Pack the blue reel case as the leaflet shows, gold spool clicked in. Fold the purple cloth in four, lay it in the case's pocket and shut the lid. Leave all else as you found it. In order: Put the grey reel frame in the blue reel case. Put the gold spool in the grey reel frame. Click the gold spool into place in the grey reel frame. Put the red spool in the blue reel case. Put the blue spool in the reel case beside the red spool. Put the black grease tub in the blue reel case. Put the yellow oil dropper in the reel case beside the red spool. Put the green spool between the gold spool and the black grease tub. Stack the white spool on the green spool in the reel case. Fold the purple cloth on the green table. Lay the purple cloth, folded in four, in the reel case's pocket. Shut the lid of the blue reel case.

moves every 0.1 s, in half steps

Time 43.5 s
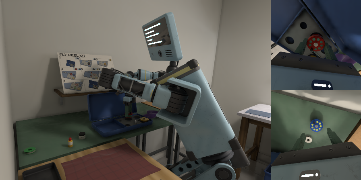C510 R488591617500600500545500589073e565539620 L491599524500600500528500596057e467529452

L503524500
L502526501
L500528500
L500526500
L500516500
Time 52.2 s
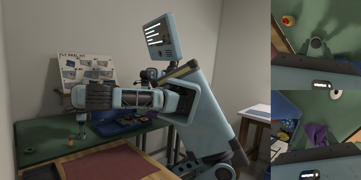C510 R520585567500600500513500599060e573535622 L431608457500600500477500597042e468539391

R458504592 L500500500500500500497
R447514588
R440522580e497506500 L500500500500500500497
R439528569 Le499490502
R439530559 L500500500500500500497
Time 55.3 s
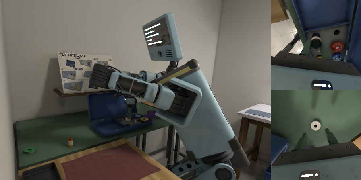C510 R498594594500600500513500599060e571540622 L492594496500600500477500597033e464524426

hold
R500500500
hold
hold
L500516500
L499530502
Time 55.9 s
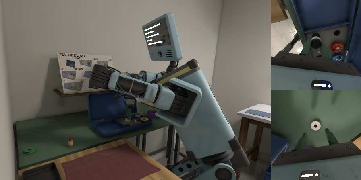C510 R498594594500600500513500599060e571540622 L492596496500600500477500597033e464524426

L499534502
L500528500
L500524500
L500524500
L498528499
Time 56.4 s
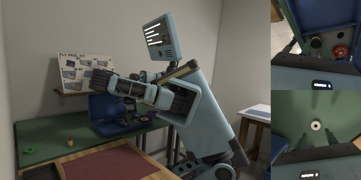C510 R498594594500600500513500599060e571540622 L491604496500600500477500597033e463529428

L500526500
L500518500
hold
hold
L500500500500500500507
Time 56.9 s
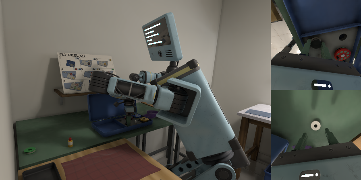C510 R498594594500600500513500599060e571540622 L491607496500600500477500597035e462531428

hold
L500496500
L498480499
L494464495
L476458479500500503500e506472467
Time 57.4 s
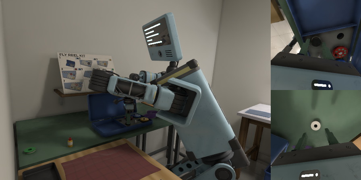C510 R498594594500600500513500599060e571540622 L490602495500600500477500597040e462529427

L454462461498500506500e506470444
L436472445498500506500
L425480436497500508500
L422484434498500509500
L421486433498500509500
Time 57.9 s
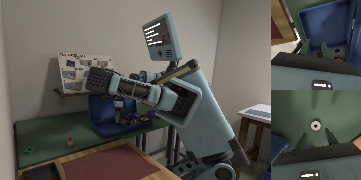C510 R498594594500600500513500599060e571540622 L472595480493600499477500597040e465526408

L421486433498500509500e521500425
L421486433497500510500e523496432
L422486434497500510500
L422486434495500509500
L423488430497500508500
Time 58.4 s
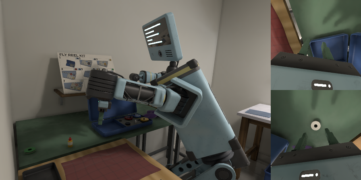C510 R498594594500600500513500599060e571540622 L451591461485599496477500597040e471527389

L426490426498500509500
L428494426498500509500e527512450
L430496427498500509500e526506457
L432498431498500509500
L438498436498500509500
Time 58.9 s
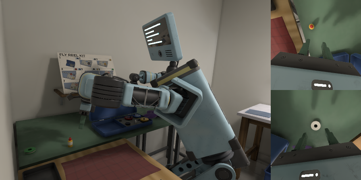C510 R498594594500600500513500599060e571540622 L433590441478597495477500597040e478530376

L451500449497500508500
L464498464
L481500482
hold
L500500500499500502500
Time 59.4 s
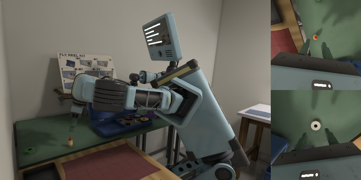C510 R498594594500600500513500599060e571540622 L426590435476597494477500597040e480532373

hold
hold
L497514500
L496532499
L494546498
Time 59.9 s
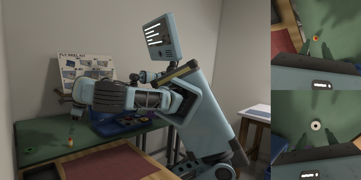C510 R498594594500600500513500599060e571540622 L426594435475597494477500597040e480534373

L491550498502500501500
L490546497
L490538497e495504506
L491532498
L493526499
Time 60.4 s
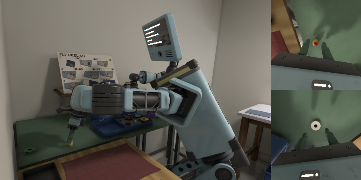C510 R498594594500600500513500599060e570540622 L423605434475597494477500597040e478536374

L498518499
hold
L500500500
L500500500500500500497
L500500500
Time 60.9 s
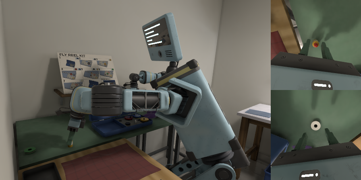C510 R498594594500600500513500599060e571540622 L423607434475597494477500597037e478537375

L500500500500500500497
hold
L500500500500500500497
hold
L500500500500500500497
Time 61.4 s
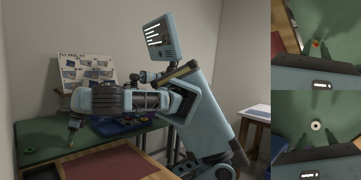C510 R498594594500600500513500599060e571540622 L423607434475597494477500597028e478537375

hold
L500500500500500500497
hold
L500500500500500500497
hold
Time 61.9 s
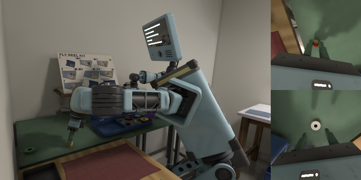C510 R498594594500600500513500599060e571540622 L423607434475597494477500597022e478537375

L500500500500500500497
hold
L500500500500500500497
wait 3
L505482507
L511464519
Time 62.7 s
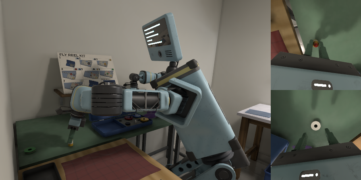C510 R498594594500600500513500599060e571540622 L423604435475597494477500597020e478537374

L527462544
L544470567
L553476582e474476546
L556478587e471472556
L558478588e471474563
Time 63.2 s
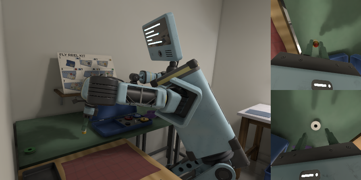C510 R498594594500600500513500599060e571540622 L436597454474596494477500597020e473531384

L558480588e473474567
L558480588501500498500
L558482588
L559484587
L561486588e484480589
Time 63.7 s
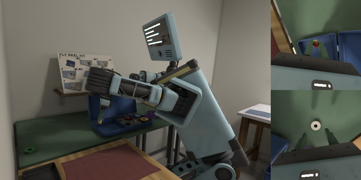C510 R498594594500600500513500599060e571540622 L451592478475597494477500597020e466526404

L561488588e490476591
L561490588e494480595
L563496585e499488596
L563504585e501496592
L561510581e507500595
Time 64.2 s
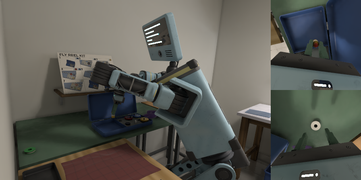C510 R498594594500600500513500599060e571540622 L468591502475597494477500597020e465522429

L556512574
L546510559
L532508540
L515504520
L505502507
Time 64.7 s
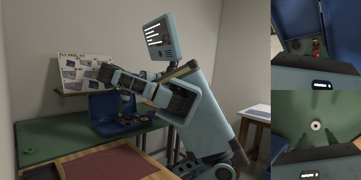C510 R498594594500600500513500599060e571540622 L477593514475597494477500597020e467523446

hold
hold
hold
L501516498
L503530500
L503534500
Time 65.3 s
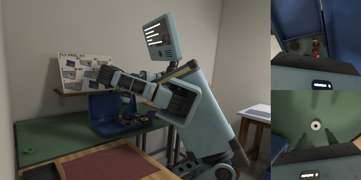C510 R498594594500600500513500599060e571540622 L477597514475597494477500597020e466525446

L503528500
L500524500
L500524500e501504506
L500526500e499508504
L500526500e498514503
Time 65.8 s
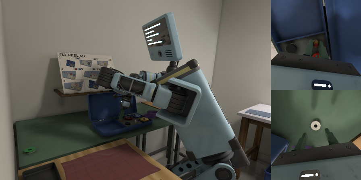C510 R498594594500600500513500599060e571540622 L477604513475597494477500597020e466528448

L500518500e499510504
hold
hold
hold
L500502500500500500507
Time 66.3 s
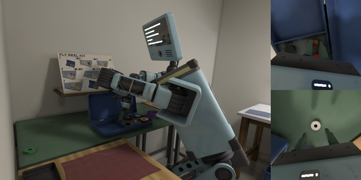C510 R498594594500600500513500599060e571540622 L477605514475597494477500597020e466529448

hold
hold
hold
L500488500
L500468500
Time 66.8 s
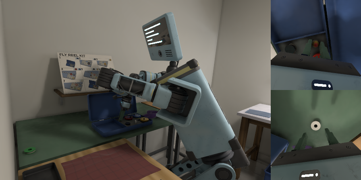C510 R498594594500600500513500599060e571540622 L477604514475597494477500597027e466529448

L495452493
L491444483
L477452462
L459472435e489484420
L447490415500500500533e490490403
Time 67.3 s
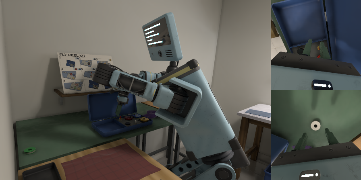C510 R498595594500600500513500599060e571540622 L471593503475597495477500597028e465523437

L442494412e493496398
L441496413e499500400
L440498415
L439498416
L437498415
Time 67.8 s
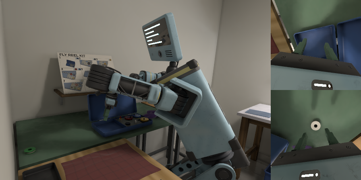C510 R498594594500600500513500599060e571540622 L455592479475597495478499597060e465524409

L433498417
L432500419e521512425
L429500422e523510432
L427500425e522512443
L424502428
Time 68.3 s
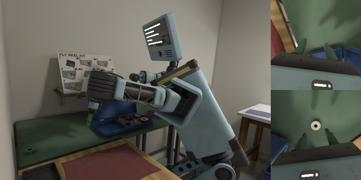C510 R498594594500600500513500599060e571540622 L436592458475597495477499597060e471528389

L421500433
L418502436
L413504439
L410504443e500508497
L411504445499500502500e494504508
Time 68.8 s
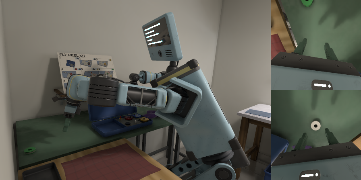C510 R498594594500600500513500599060e571540622 L413593441475597495477499597060e473532383

L411504445e493502512
L412506444
L417504440
L426502439499498502500
L439502445
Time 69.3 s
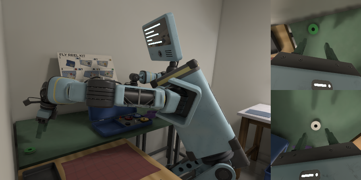C510 R498594594500600500513500599060e571540622 L392594425475597495477499597060e471534387

L454500459
L471502475
L489500491
hold
hold
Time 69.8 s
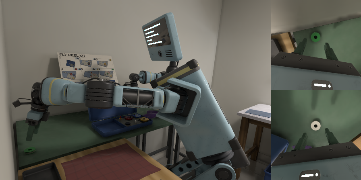C510 R498594594500600500513500599060e571540622 L387594420475597495477499597060e469536389

hold
hold
L496516499
L493532499498502499500
L490546500
L488550499e489516517
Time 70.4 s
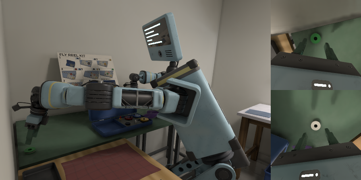C510 R498594594500600500513500599060e571540622 L385600420475597494477500597060e468539391

L490548497
L490538497
L491532498
L493528499
L496518499
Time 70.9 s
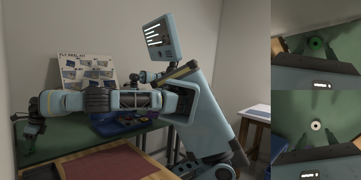C510 R498594594500600500513500599060e571540622 L383610419475597494477500597060e466543394

hold
hold
L500498500500500500497
hold
L500500500500500500497
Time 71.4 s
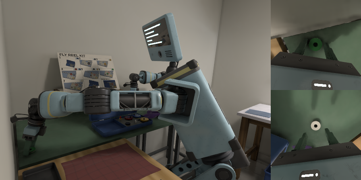C510 R498594594500600500513500599060e571540622 L382611419475597494477500597057e466544395

hold
L500500500500500500497
hold
L500500500500500500497
hold
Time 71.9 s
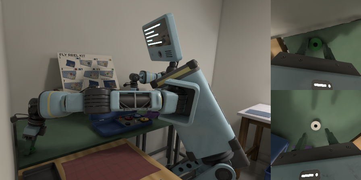C510 R498594594500600500513500599060e571540622 L382611419475597494477500597048e466544395

L500500500500500500497
hold
L500500500500500500497
hold
L500500500500500500497
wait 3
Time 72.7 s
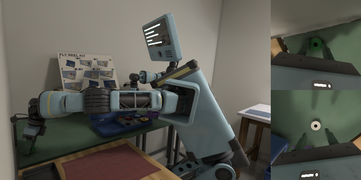C510 R498594594500600500513500599060e571540622 L382611419475597494477500597043e466544395

L511482506
L523466516
L547466534
L569478549e517472465
L584482558e519470469
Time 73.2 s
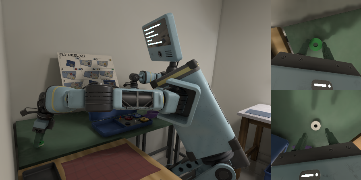C510 R498594594500600500513500599060e571540622 L392605426475597494478500597043e469539389

L589484562
L592486564
L590486563
L589484565501500498500
L589486565e498484509
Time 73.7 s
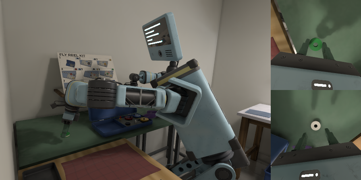C510 R498594594500600500513500599060e571540622 L416601443475597494477500597043e472534384

L591486566e496478515
L590486563
L590486563
L589488565
L589488565501500498500e485478545
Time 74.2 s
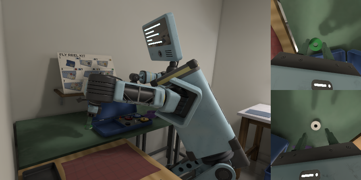C510 R498594594500600500513500599060e571540622 L440597461475597494478501597043e470530390

L587488563
L589486565
L589488565
L590488563e486478576
L587490563e490476584
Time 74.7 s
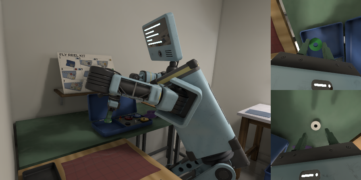C510 R498594594500600500513500599060e571540622 L464594478475597494477501597043e465524408

L589490565e494478589
L587490563e500478594
L587490563e506480599
L590494563e511484600
L587496561e516488596
